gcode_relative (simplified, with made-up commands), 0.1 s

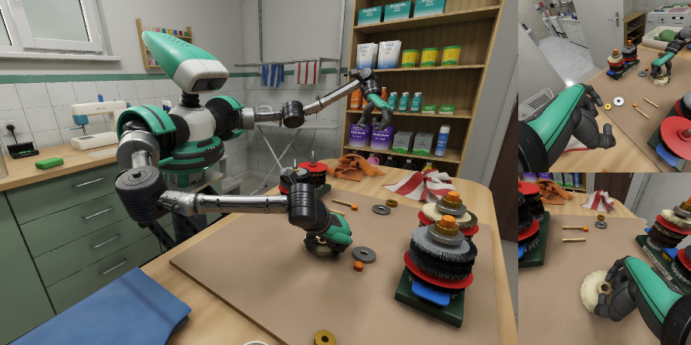R 604 -170 22, -30 29 -91, 71 71 0, 15, tips 17 25 106, 17 66 107, 7 44 73, -10 40 65, -21 39 58. L 644 222 230, -23 -36 -91, -83 55 -1, 24, tips 16 -20 107, 16 -74 108, 6 -43 74, -10 -40 66, -21 -39 60. Base. Camera 734 -709 413, -46 82 -35, 88 48 -3

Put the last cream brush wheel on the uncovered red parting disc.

T1 G91 G1 X-0.1 Y-0.1 Z5.0 A0.0 B0.0 C0.0 S0.0
T1 M100 (index) 1.0 -0.7 0.0
T1 M100 (middle) 0.0 0.1 -1.7
T1 M100 (ring) 0.0 0.0 -1.2
T1 M100 (little) 0.1 0.0 -1.7
T2 G91 G1 X0.0 Y0.0 Z0.0 A0.0 B0.0 C0.0 S23.8
